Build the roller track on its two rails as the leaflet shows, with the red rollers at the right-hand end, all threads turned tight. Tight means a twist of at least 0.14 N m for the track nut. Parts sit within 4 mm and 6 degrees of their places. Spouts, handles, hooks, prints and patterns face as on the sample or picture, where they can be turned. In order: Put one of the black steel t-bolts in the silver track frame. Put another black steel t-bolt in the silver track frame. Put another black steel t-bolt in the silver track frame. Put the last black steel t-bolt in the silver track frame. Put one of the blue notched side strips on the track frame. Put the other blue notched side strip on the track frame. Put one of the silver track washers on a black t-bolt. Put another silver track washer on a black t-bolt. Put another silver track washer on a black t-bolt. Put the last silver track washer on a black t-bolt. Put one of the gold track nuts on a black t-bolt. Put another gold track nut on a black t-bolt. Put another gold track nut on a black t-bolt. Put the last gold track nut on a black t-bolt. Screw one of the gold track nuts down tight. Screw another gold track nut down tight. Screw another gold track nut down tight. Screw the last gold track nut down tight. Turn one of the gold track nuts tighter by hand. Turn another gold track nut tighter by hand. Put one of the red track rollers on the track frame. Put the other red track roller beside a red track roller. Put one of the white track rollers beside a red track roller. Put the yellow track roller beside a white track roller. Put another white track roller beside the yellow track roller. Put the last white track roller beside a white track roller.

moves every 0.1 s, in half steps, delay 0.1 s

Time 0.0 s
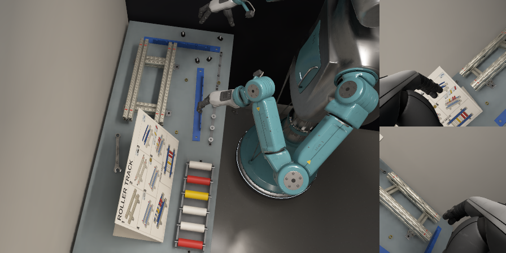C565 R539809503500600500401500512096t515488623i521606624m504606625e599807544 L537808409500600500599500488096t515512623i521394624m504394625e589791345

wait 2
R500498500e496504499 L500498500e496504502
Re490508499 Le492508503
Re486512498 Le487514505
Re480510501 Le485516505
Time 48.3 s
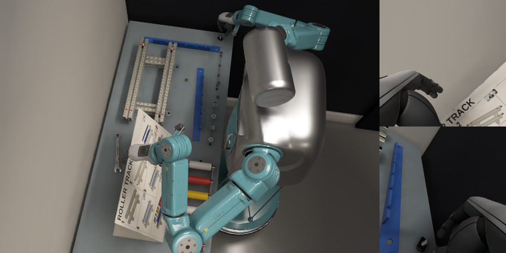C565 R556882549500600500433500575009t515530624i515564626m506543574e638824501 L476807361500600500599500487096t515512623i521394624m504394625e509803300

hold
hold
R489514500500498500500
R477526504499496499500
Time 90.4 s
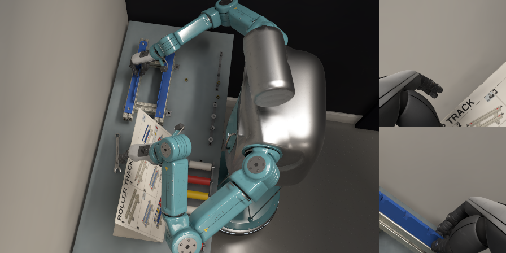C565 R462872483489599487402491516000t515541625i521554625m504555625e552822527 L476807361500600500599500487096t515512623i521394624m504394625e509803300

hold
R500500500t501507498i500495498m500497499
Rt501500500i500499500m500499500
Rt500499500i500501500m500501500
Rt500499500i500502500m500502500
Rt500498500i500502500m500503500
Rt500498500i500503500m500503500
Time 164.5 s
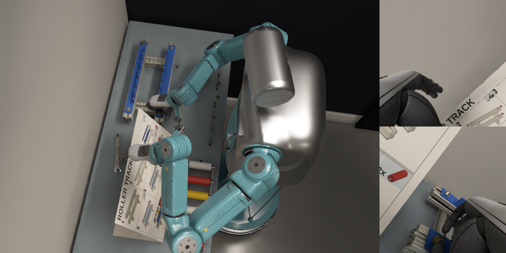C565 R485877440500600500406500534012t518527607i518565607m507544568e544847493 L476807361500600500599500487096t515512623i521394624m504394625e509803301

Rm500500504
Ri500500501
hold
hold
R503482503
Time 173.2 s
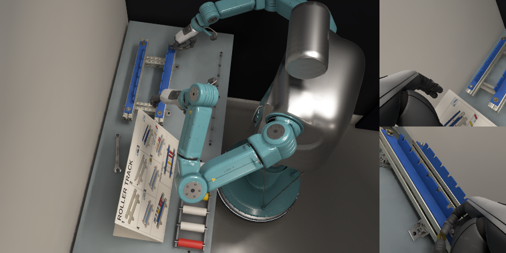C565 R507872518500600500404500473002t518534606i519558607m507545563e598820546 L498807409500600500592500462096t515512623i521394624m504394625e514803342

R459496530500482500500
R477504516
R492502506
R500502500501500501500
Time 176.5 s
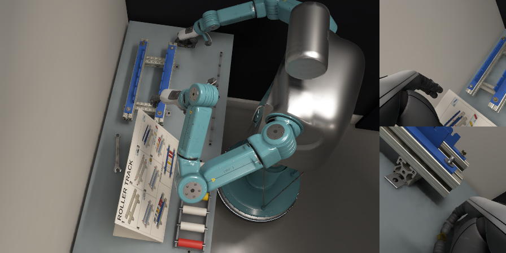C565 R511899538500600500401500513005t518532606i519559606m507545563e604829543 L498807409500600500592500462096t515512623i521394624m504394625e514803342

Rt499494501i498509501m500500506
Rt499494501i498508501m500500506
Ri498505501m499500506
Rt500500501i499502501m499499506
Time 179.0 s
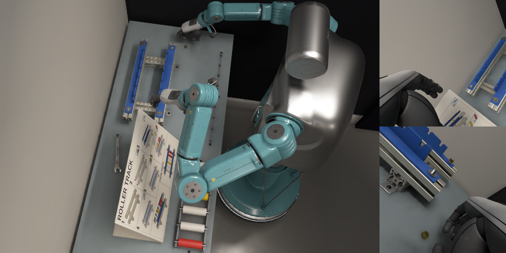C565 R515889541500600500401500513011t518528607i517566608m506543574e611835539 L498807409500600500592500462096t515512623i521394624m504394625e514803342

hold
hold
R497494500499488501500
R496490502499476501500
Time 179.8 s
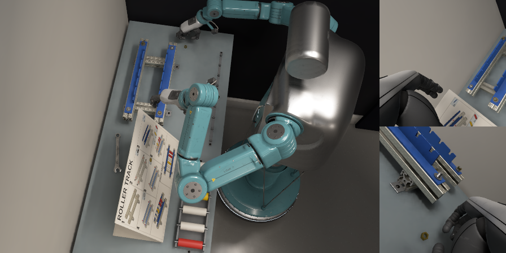C565 R514888541500600500400500493011t518528607i517566608m506543574e609835539 L498807409500600500592500462096t515512623i521394624m504394625e514803342

hold
hold
hold
R490518488500496500500
R482534478500492500500
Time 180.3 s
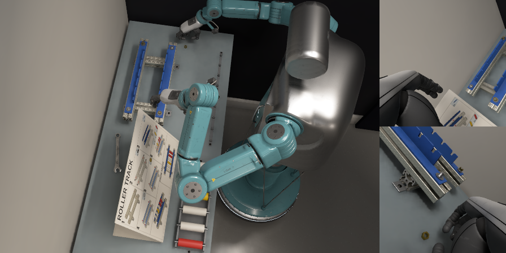C565 R514889541500600500400500492011t518528607i517566608m506543574e609835539 L498807409500600500592500462096t515512623i521394624m504394625e514803342

R484538482500492500500
R491534492
R497532497
R501530499
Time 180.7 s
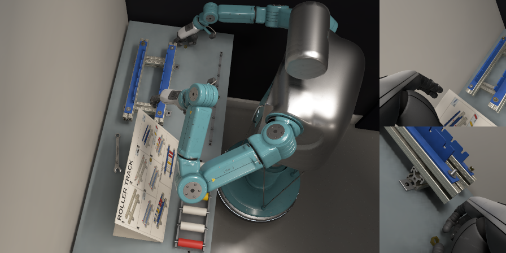C565 R511896538500600500401500488011t518528607i517566608m506543574e605837536 L498807409500600500592500462096t515512623i521394624m504394625e514803342

R500518497
R500508500
hold
hold
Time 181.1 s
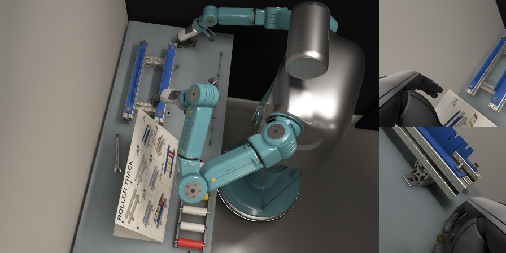C565 R511899538500600500401500488011t518528606i517566607m506543574e604838534 L499807409500600500592500462096t515512623i521394624m504394625e514803342

Rt500503500i500498501
Rt500505500i500496501
hold
R503506500i500496501
Ri500496501
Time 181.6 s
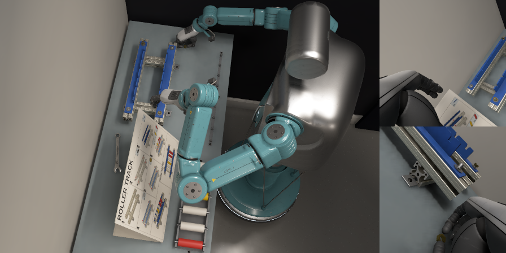C565 R511899538499600500401499488006t518532606i518563607m506543574e604838534 L498807409500600500592500462096t515512623i521394624m504394625e514803342

Rt500501500i500496500
Rt500502500i500495500
Rt500499500i500500501
Rt500500499i500499499
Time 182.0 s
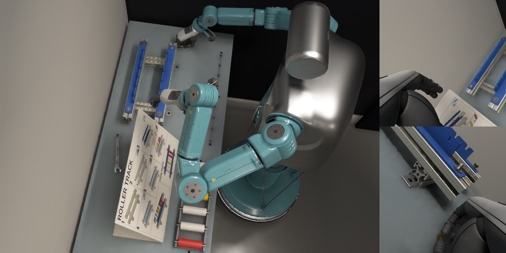C565 R511899538499600500401499488003t518533606i518559607m506543574e604838534 L498807409500600500592500462096t515512623i521394624m504394625e514803342

Rt501503498i501497498m500500497
Rt501505498i501496498
R503502500m500500497
R503496500i500496500m500500497
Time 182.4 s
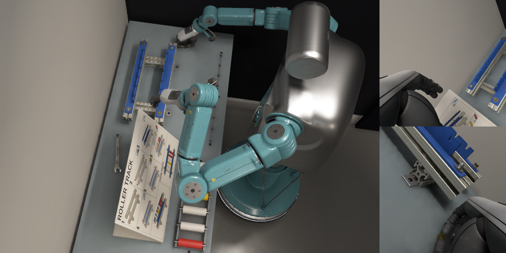C565 R511899538499600500401499488002t518534605i519559606m506543572e604838534 L498807409500600500592500462096t515512623i521394624m504394625e514803342

R501490501i500496499m500500497
R500482500t500505498i500495498m500500497
R499462499500498500500i501494498m500500497
R494440495
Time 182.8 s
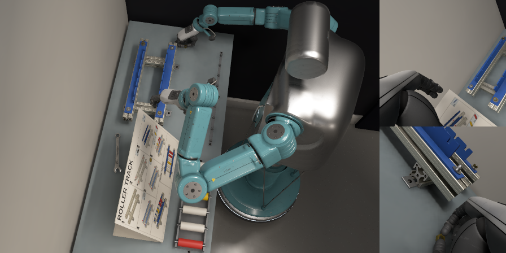C565 R511897538500600500401500488001t518534606i518558607m506543568e605838535 L498807409500600500592500462096t515512623i521394624m504394625e514803342

R487416491500494500500m500500497
R478402480500488500500
R459410462500478500500
R443432450500468500500i501495497m500501499
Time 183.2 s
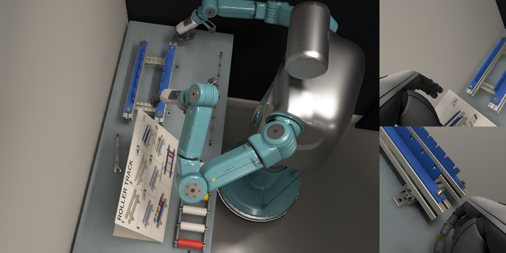C565 R509884536500600500401500484001t518534606i518558608m506543565e603833539 L498807409500600500592500462096t515512623i521394624m504394625e514803342

R444458451499468499500
R459476462500476500500
R478490480500488500500
R493496493
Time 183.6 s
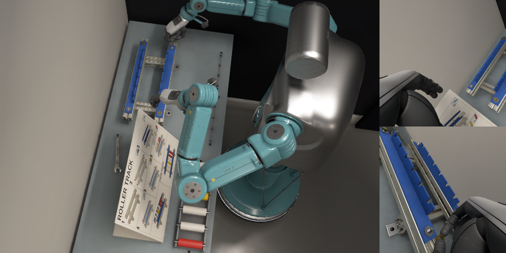C565 R498871526500600500407500463002t518534606i518558608m506544564e590828535 L498807409500600500592500462096t515512623i521394624m504394625e514803342

hold
hold
R492510488
R485518478
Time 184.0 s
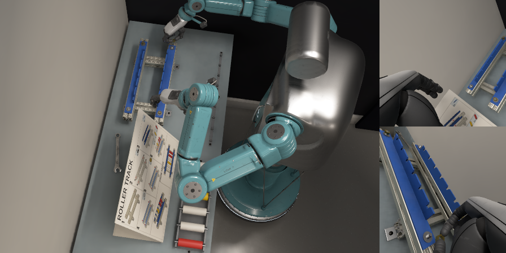C565 R497870525500600500408500461002t518534606i518558608m506544563e589828535 L498807409500600500592500462096t515512623i521394624m504394625e514803342

R489524482
R496524493
R501518499
R501510501
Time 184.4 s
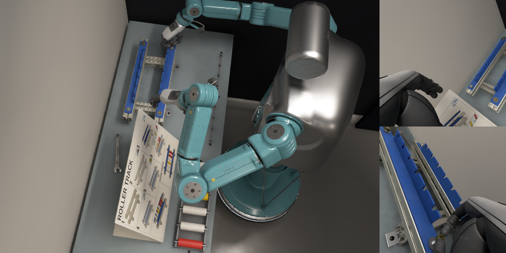C565 R495875521500600500408500461002t518534606i518558608m506544563e587829532 L498807409500600500592500462096t515512623i521394624m504394625e514803342

R500504500
R500502500
R500502500
R499502501
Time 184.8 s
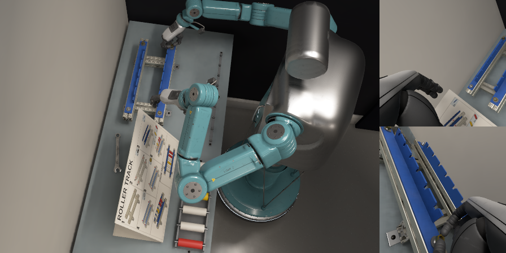C565 R495876521500600500408500461002t518534606i518558608m506544563e588830532 L498807409500600500592500462096t515512623i521394624m504394625e514803342

hold
R500500500
hold
hold
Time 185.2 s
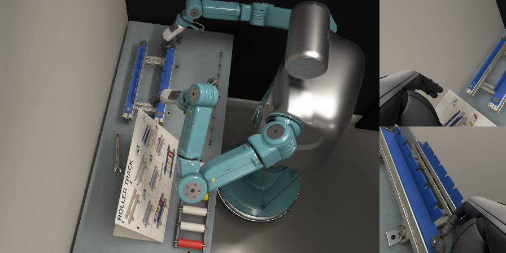C565 R495876521500600500408500461002t518534606i518558608m506544563e587830532 L498807409500600500592500462096t515512623i521394624m504394625e514803342

hold
R500504500
R500506500500506500500
R500506500500540500500
R501504501501578499500
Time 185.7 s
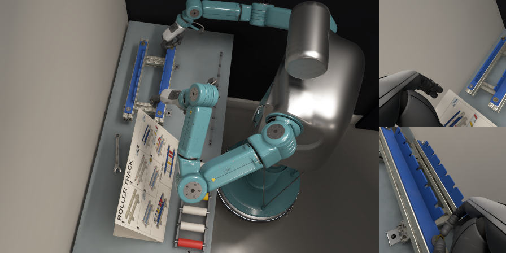C565 R495877521500600500407500463002t518534606i518558608m506544563e588830531 L498807409500600500592500462096t515512623i521394624m504394625e514803342

R504504501500598500500
R503504500500604500500
R503502500500604500500
R503502500501606501500
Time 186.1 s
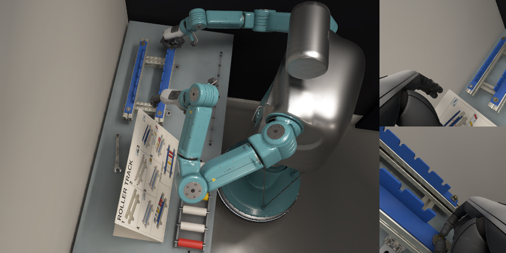C565 R496877522501600500403501526002t517534606i518558608m506544563e590836527 L498807409500600500592500462096t515512623i521394624m504394625e514803342

R503502500501606501500
R503502500501606499500
R501502499501606499500
R503504497501602499500
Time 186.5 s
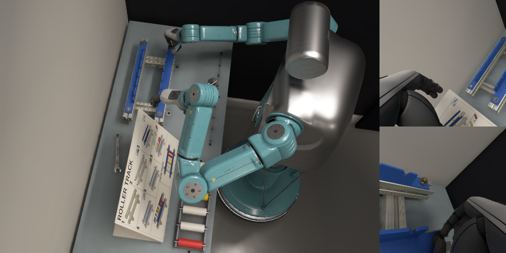C565 R496877522500600499449500586002t517534606i518558608m506544563e581839512 L498807409500600500592500462096t515512623i521394624m504394625e514803342

R503502497501566499500
R503502497501526499500
hold
hold
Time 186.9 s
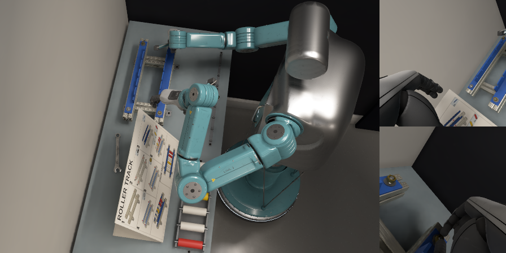C565 R496877521500600500495500600002t517534606i518558608m506544563e571834502 L498807409500600500592500462096t515512623i521394624m504394625e514803342

R500502500
Rt501504499m500501499
Rt500501500i500498499
Rt500499500i500501500m500499500
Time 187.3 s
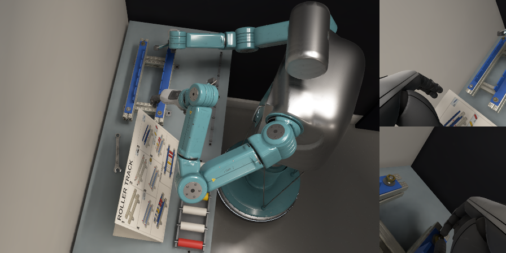C565 R496877521500600500495500600002t517534606i518558608m506544563e571834502 L498807409500600500592500462096t515512623i521394624m504394625e514803342

Rm500499501
Rt500498500i500502500
Rt500497500i500503500
Rt500494500i499506500m500500501
